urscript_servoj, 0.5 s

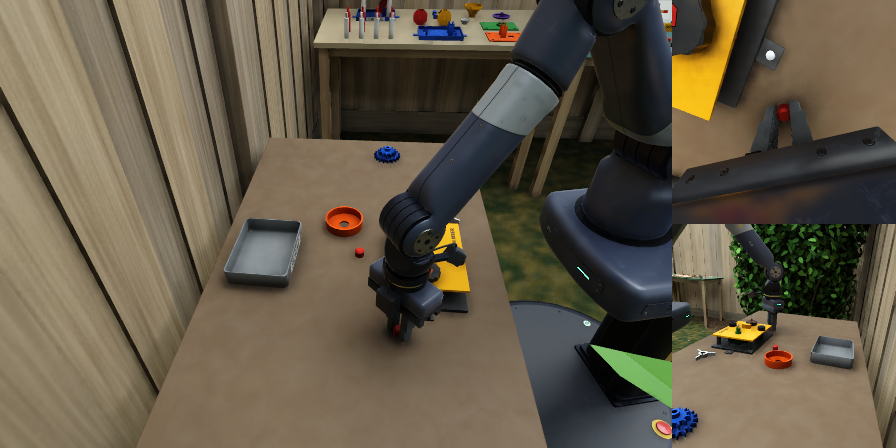R joints -15 52 86 0 41 -16, 513 125 16, 0 0 -100, -52 86 0, 17. Torso joints 449. Base. Camera 671 557 617, -10 -76 -64, -99 14 -2
servoj([-0.2687, 0.9087, 1.5088, 0.0009, 0.7240, -0.2745])
rq_move(216)
set_torso([0.449])
set_base([0.000, 0.000, 0.0000])

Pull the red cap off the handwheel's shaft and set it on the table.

servoj([-0.2686, 0.9181, 1.5061, 0.0004, 0.7174, -0.2828])
rq_move(186)
set_base([0.000, 0.000, -0.0002])
